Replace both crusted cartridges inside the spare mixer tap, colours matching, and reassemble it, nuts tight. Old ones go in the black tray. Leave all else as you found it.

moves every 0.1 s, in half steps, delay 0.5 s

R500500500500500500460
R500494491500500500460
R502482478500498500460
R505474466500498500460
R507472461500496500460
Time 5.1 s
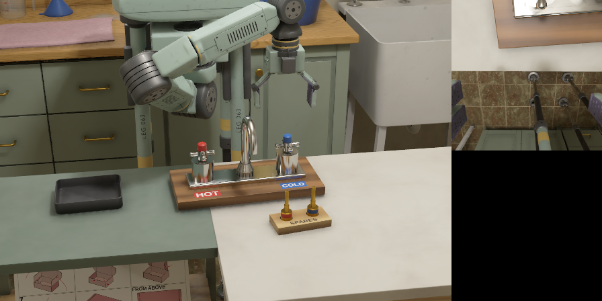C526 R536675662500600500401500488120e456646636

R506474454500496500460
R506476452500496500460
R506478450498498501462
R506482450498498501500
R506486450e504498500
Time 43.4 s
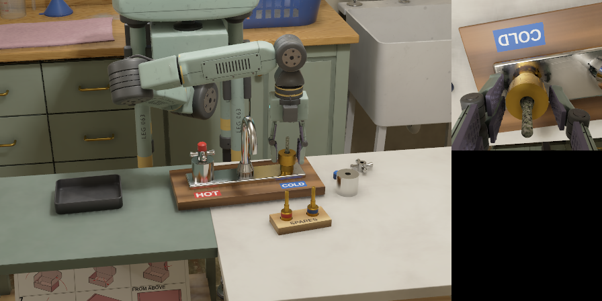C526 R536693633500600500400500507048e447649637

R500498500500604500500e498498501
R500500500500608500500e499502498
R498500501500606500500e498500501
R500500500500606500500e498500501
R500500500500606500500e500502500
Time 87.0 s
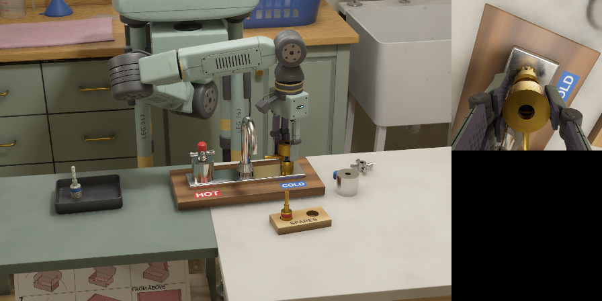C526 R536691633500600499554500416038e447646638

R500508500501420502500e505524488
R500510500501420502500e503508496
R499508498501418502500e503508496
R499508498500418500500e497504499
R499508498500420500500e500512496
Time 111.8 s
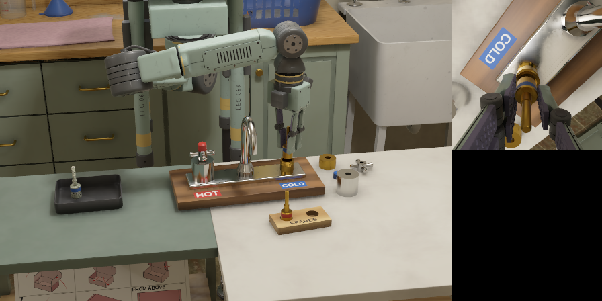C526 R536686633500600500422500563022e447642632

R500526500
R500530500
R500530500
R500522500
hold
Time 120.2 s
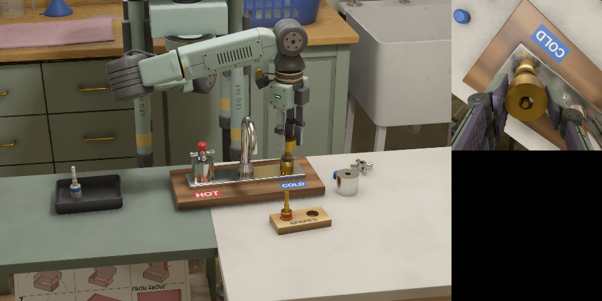C526 R536686633500600500437500422039e448644631

R500502500
R501506502
R501512502
R501516502
R500518500
R500514500
R500508500502506499500
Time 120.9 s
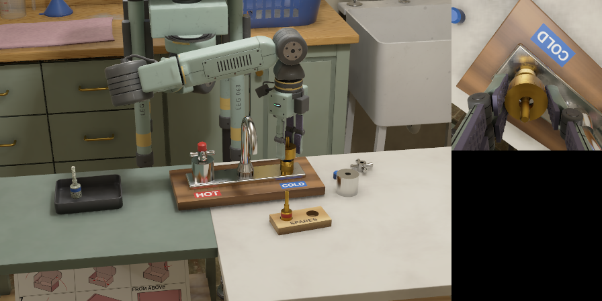C526 R536689633500600500437500422039e447647631

R500504500500546500500
R500504500500588500500
R500504500502610499500
R500504500500616500500e492450520
R500504500500616500500e493458517
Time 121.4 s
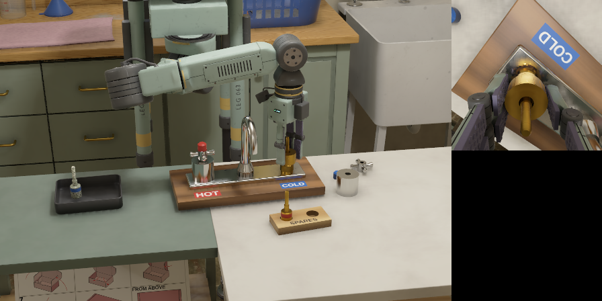C526 R536693633500600500437500422039e447649630

R500504500499616498500e497486506
R500504500499616498500e499496503
R502504499500616500500e499504498
R502504499499616498500e501498502
R502504499499618498500e497504499
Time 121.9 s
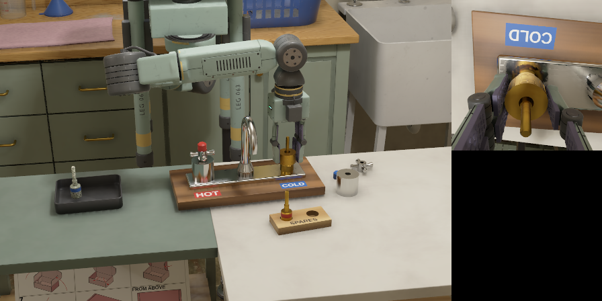C526 R536693633500600500401500483039e446641633

R502504499499618498500e498500501
R500504500499616498500e497506499
R500504500499620498500e496500502
R499504498500616500500e500502500
R499504498500616500500e501496502
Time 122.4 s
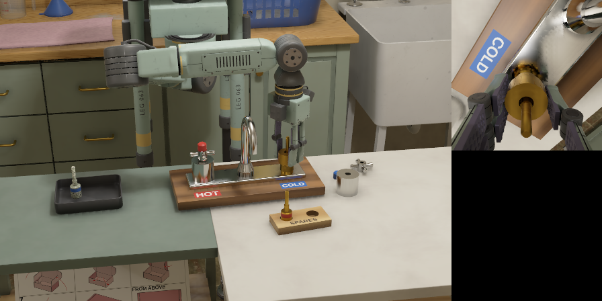C526 R536693634500600500434500576039e446638634

R499504498498616501500e499504498
R499504498500616500500e501498502
R499504498500616500500e500502500
R499504498500618500500e501496502
R499504498500614500500e499504498
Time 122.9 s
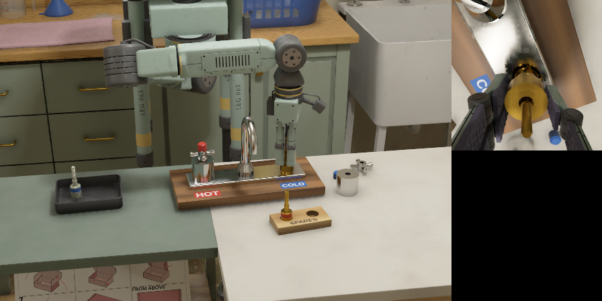C526 R536693634500600501542499591039e445638634

R499502498500618500500e501496502
R500502500500616500500e502502499
R500502500500618500500e500488504
R500500500500610500500e500500500
R500500500500572500500e500510496
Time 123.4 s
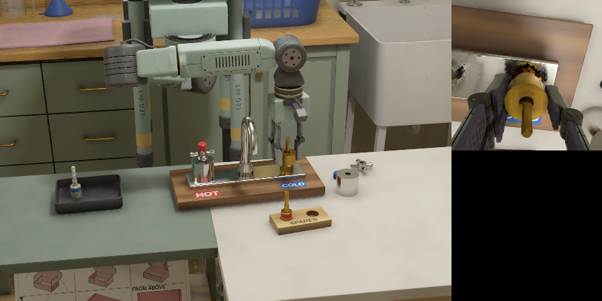C526 R536693633500600500598499521039e445638634

R500500500500526500500
hold
hold
R500500500500500500510
hold
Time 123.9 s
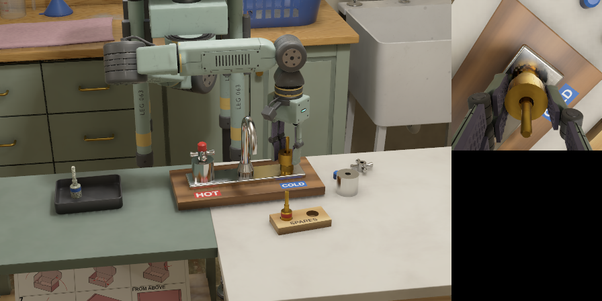C526 R536693633500600500568500427039e446637635

hold
hold
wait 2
R500500500500494500500
R500500500500456500500
R500500500500416500500
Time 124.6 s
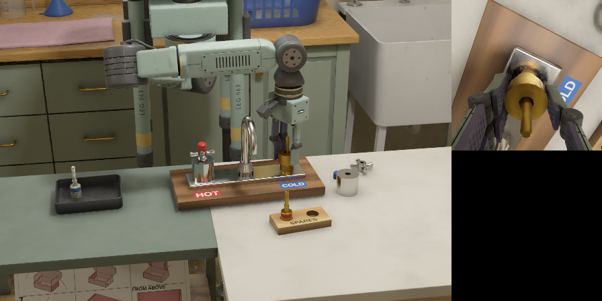C526 R536693633500600500559500419039e446639634

R500502500500396500500e505544484
R500500500500392500500
R500500500500390500500e507522492
R500500500500390500500e501506497
R500500500500390500500e501506497
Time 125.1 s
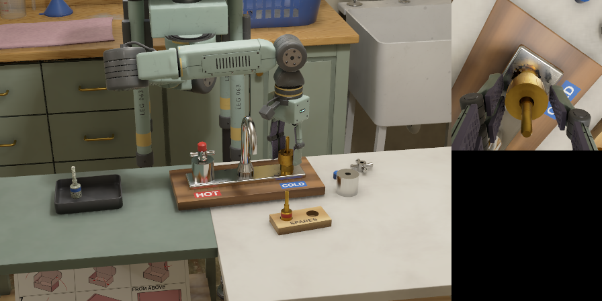C526 R536693633500600500575500434049e446640634

R500500500500390500500e498498501
R500500500500388500500
R500500500498390501500e501494502
R500502500500390500500e500500500
R498500501500392500500e499494503
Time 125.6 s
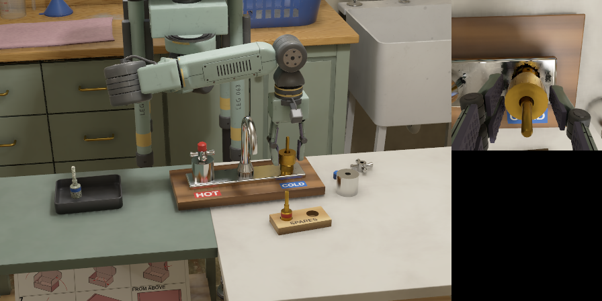C526 R536693633500600500597500525049e447647631

R500500500500390500500e500500500
R500500500500388500500e502502499
R500500500500390500500e498498501
R500500500500390500500
R500500500500388500500e501494502
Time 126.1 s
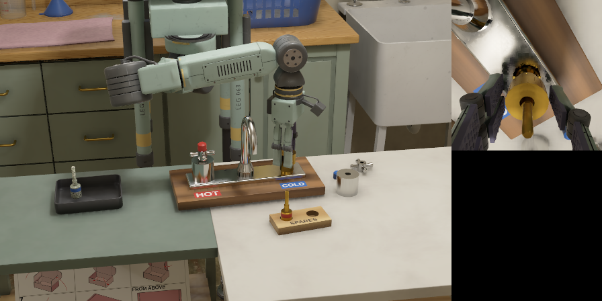C526 R536693633500600500532500595049e447647631

R500500500500390500500
R500500500500392500500e501494502
R500500500500392500500e501496502
R499500498498390501500e502502499
R500500500500390500500e500498500
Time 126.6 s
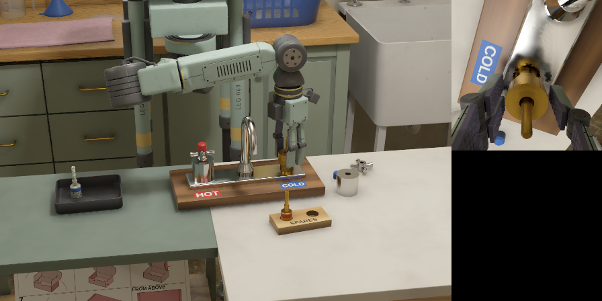C526 R536693634500600500437500578049e447648631

R500500500500388500500
R500500500500396500500e497490504
R500500500500432500500
R500500500e497482506
Re499492503
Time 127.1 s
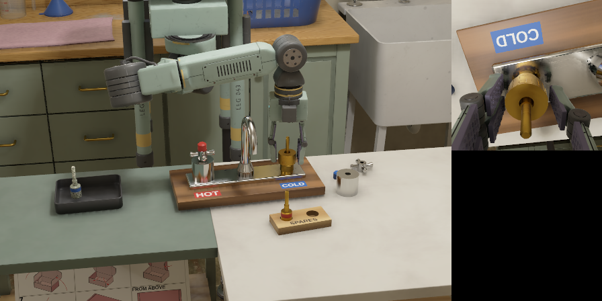C526 R536693633500600500400500492049e447648631

hold
R500500500500500500485
hold
hold
hold
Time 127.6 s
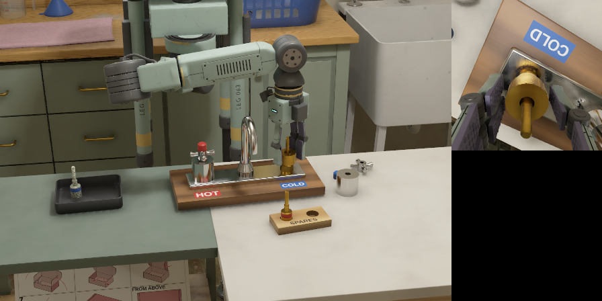C526 R536693633500600500423500437049e446646631

hold
hold
R500500500500508500494
R500500500500546500500
R500500500500588500500
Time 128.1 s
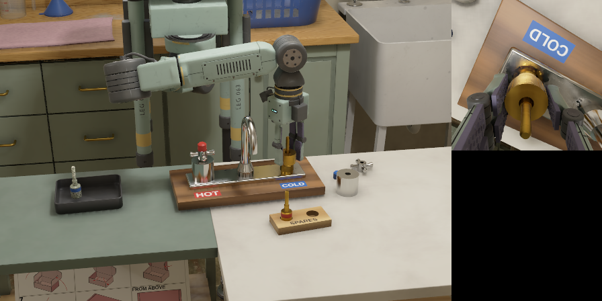C526 R536693633500600500423500437039e446646631

R500500500500612500500
R500500500500614500500
R500500500500616500500e499484507
R500500500500616500500e499496503
R500500500500616500500e501506497
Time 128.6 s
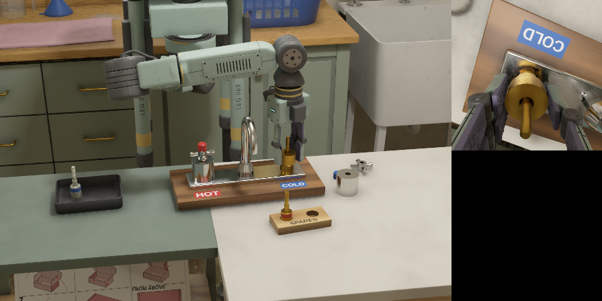C526 R536693633500600500411500455039e446644632

R500500500500616500500e500508496
R502500499500614500500e501504497
R502500499500616500500e499504498
R502500499500616500500e500500500
R502500499500616500500e497502499
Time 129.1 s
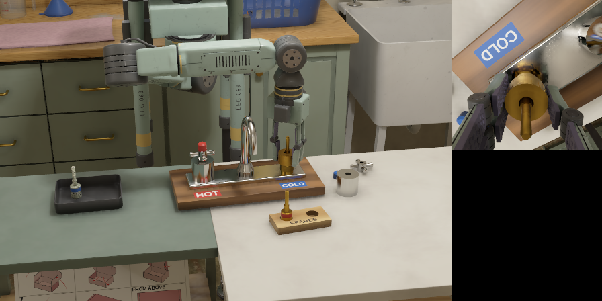C526 R536693633500600500415500553039e446638635

R500500500500616500500e499496503
R500500500500614500500e500500500
R499500498500616500500e501496502
R499500498500614500500e500502500
R499500498498614501500e500500500
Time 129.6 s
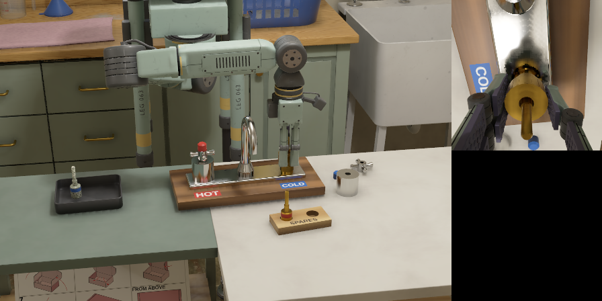C526 R536694634500600501503499600039e446639634

R499500498498614501500e502500499
R500500500500616500500e503496501
R499500498500618500500e500500500
R499500498500618500500e501496502
R499500498500616500500e500502500
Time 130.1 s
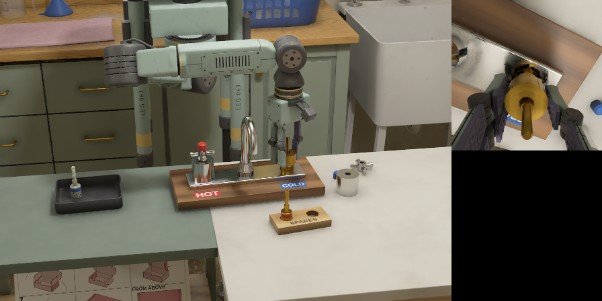C526 R536694634500600500592500540039e446638634

R500500500500614500500e500500500
R500500500500608500500
R500500500500568500500
hold
hold
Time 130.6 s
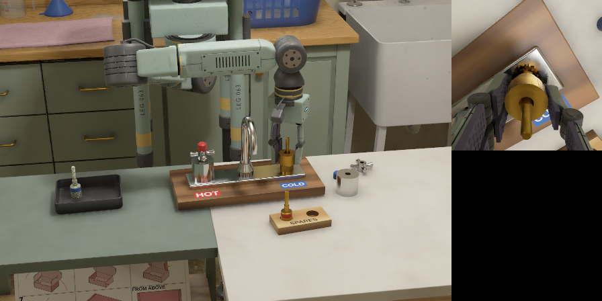C526 R536694633500600500586500450039e445638634

R500500500500500500500
R500500500500500500510
R500500500500500500509
hold
hold
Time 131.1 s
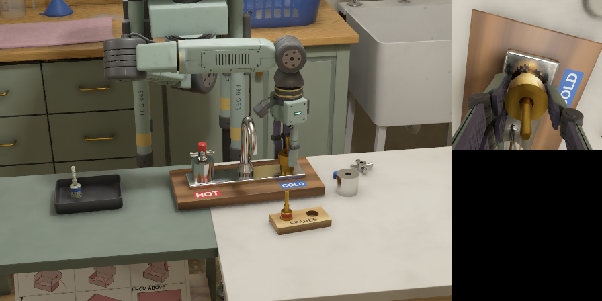C526 R536694633500600500541500409039e445635636

R500500500500492500500
R500500500500454500500
R500500500500412500500e502540483
R500500500500392500500
R500500500500386500500
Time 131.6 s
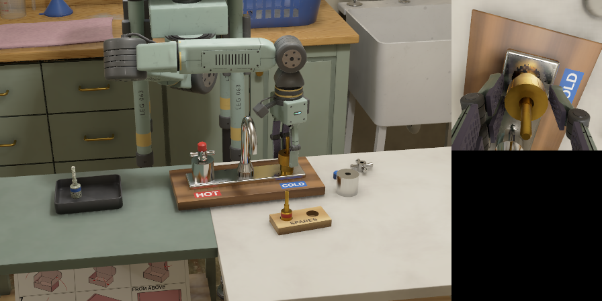C526 R536694633500600500541500409048e445635636

R500500500498386501500e509546482
R500500500498386501500e509536486
R500500500500388500500e501508497
R500500500500386500500e498498501
R500500500500384500500e499492503
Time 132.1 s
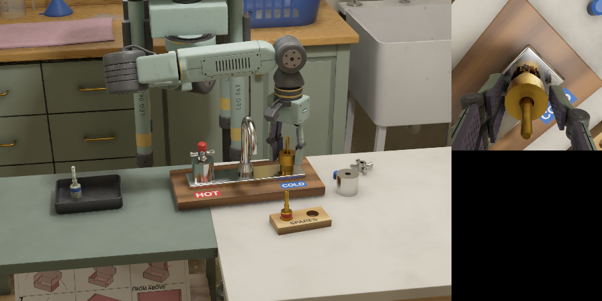C526 R536694633500600500587500450048e446642633

R500502500500384500500
R500500500500386500500e501496502
R500500500500386500500
R500498500498388501500e501492502
R500500500500384500500e503496501
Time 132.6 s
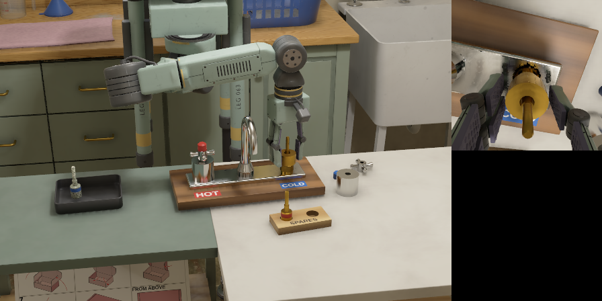C526 R536694633500600500588500548048e447648631

R500500500500386500500e502502499
R500500500500386500500e500500500
R500500500500384500500
R498500501500384500500e501496502
R500502500500384500500e500502500
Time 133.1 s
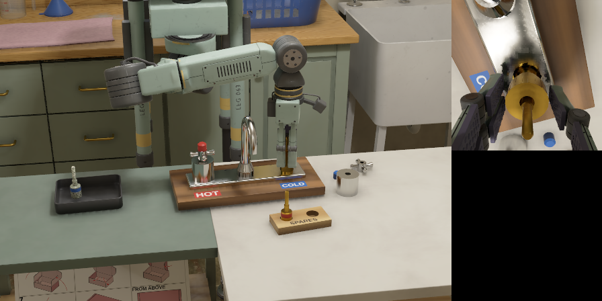C526 R536694633500600500493500600048e447647631

R500500500498386501500e500486504
R501500502500388500500e500500500
R500500500500384500500e501494502
R500500500500384500500e500500500
R499500498500394500500
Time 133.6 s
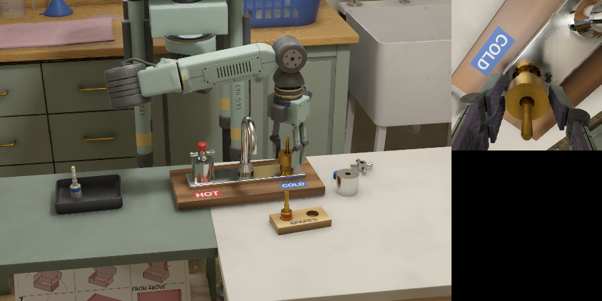C526 R536694633500600500416500554048e447649630

R500500500500432500500
hold
R500500500498496501500
hold
R500500500500500500486
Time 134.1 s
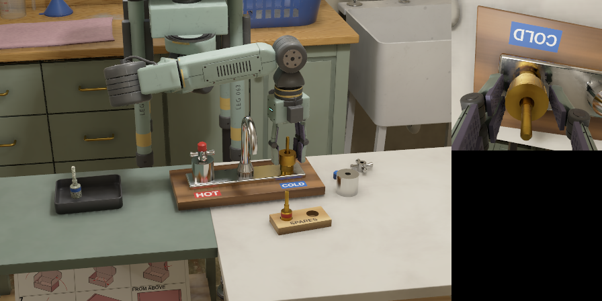C526 R536694633500600500414501449048e447649630

hold
hold
hold
hold
hold
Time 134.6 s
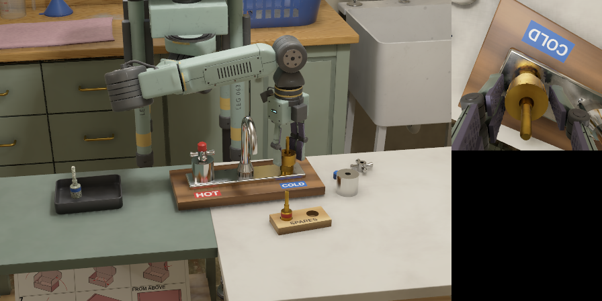C526 R536694633500600500421500439048e447650630

R500500500500508500493
R500500500500546500504
R500500500500588500500
R500500500500610500500
R500500500500614500500
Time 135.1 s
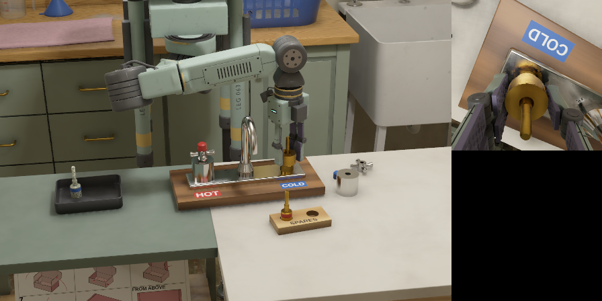C526 R536694633500600500421500439039e447650630

R500500500500616500500
R500500500500614500500e497470513
R500500500500614500500e499484507
R500500500500614500500e500498500
R500500500500618500500e500498500
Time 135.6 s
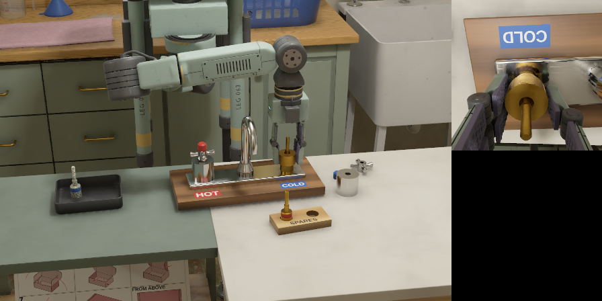C526 R536694633500600500400500496039e446645632

R500500500500614500500e497502499
R500500500500614500500e501496502
R500500500500616500500e500502500
R500500500500616500500e498498501
R500500500500616500500e499504498
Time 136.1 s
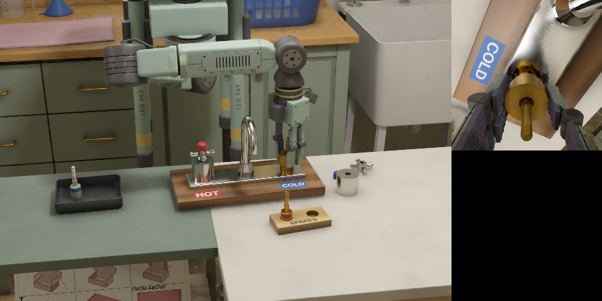C526 R536694633500600500455500589039e446638634

R500500500500614500500e498498501
R500500500500616500500e500502500
R500500500500616500500e498498501
R500500500500614500500e500510496
R500500500498614501500e500500500
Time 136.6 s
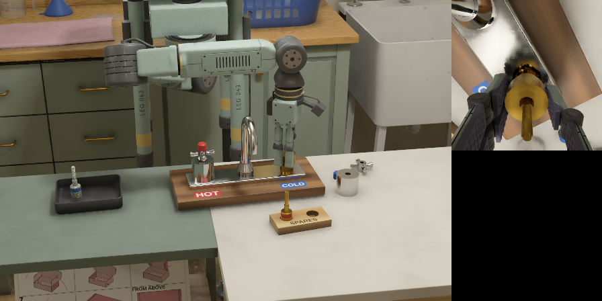C526 R536694633500600500545500590039e446638634

R500500500498616501500e501506497
R500500500500614500500e499492503
R499500498500616500500e499494503
R500500500500616500500e500490504
R500500500500608500500
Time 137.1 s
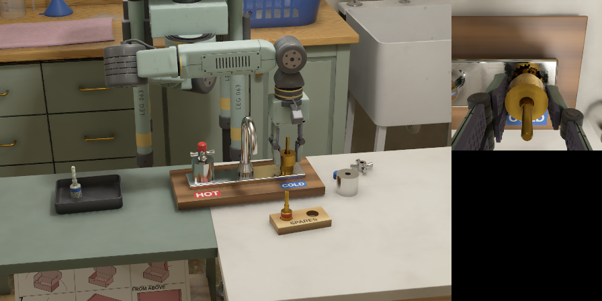C526 R536694633500600501600500507039e446638634

R500500500500570500500e500480509
R500500500500526500500
hold
hold
R500500500500500500510
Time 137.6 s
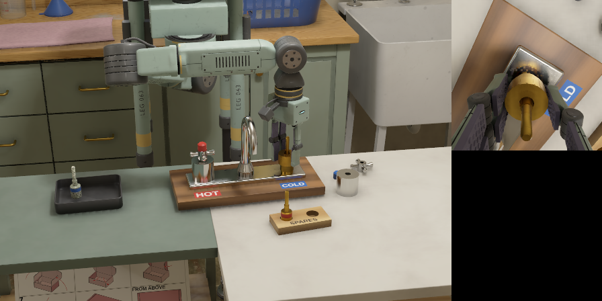C526 R536694633500600500557500418039e445638635

R500500500500500500509
hold
hold
R500500500500492500500
R500500500500454500500
R500500500500414500500
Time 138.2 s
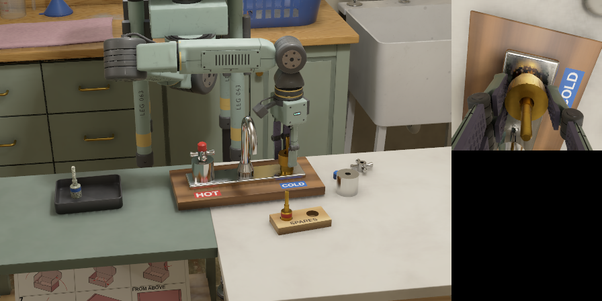C526 R536694633500600500539500408040e445635636

R500500500500390500500e505548479
R500500500500386500500
R500500500500386500500
R500500500498386501500
R500500500498384501500e503508496
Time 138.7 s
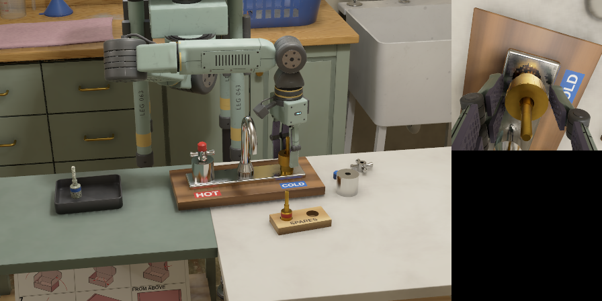C526 R536694633500600500550500414048e445636635

R500500500500384500500
R500500500500384500500e496496502
R500502500500384500500
R500500500500384500500e501496502
R501500502500386500500e498498501
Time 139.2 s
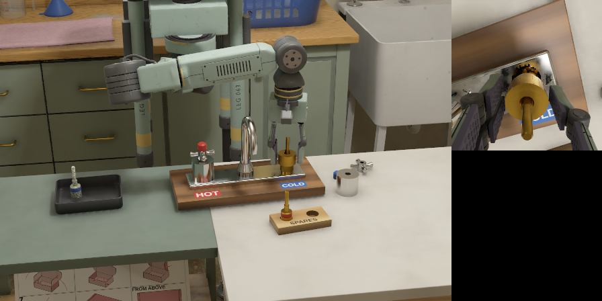C526 R536694633500600500600500496048e447647631

R500500500500386500500e502502499
R500500500500384500500e500498500
R500500500500386500500
R500500500500386500500e501494502
R500500500500384500500
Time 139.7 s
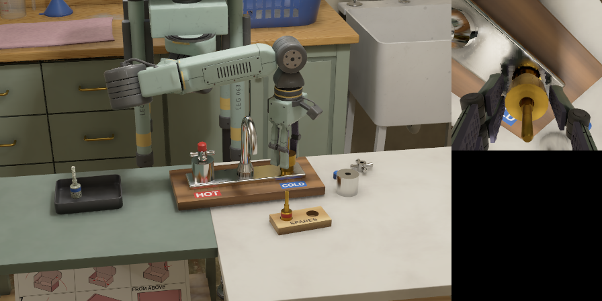C526 R536694633500600500545500589048e447648631

R499500498498386501500e501496502
R500500500500384500500e498498501
R500500500500384500500e502488504
R500500500500384500500e501494502
R500500500500394500500
